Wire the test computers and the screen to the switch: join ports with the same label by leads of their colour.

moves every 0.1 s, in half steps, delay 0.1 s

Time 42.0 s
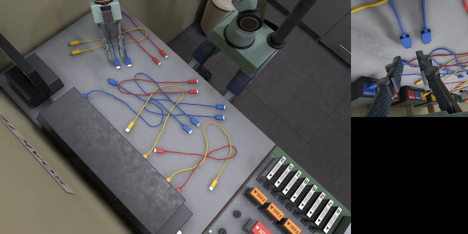C570 R468727391516582445596500528030e540649452

R500540500
R502526501
R500516500
R500508500
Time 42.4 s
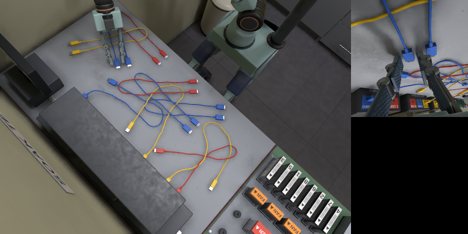C570 R468736391516582445596500528030e538651452

hold
R500504500500500500470
hold
hold
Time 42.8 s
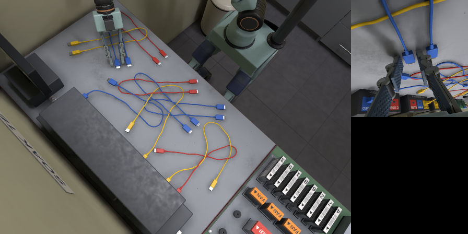C570 R469737391516582445596500528028e537651452

hold
hold
hold
hold
